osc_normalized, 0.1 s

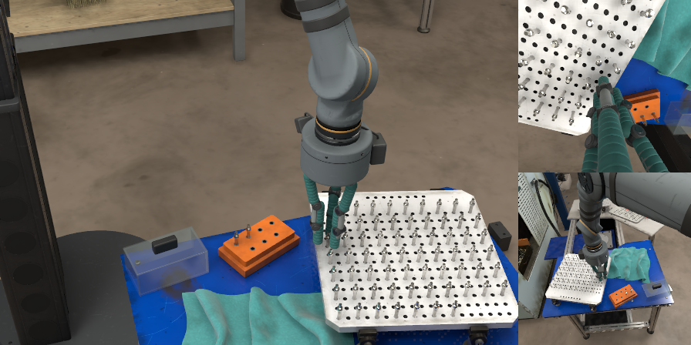R 390 -472 80, 0 1 -100, -59 -81 0, 15. Base. Camera 33 -1279 900, 23 75 -62, 96 -28 1

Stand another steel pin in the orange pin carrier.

[-0.001, -0.002, 0.002, 0.000, 0.000, 0.000, 1.00, 0.000, 0.000, 0.000]
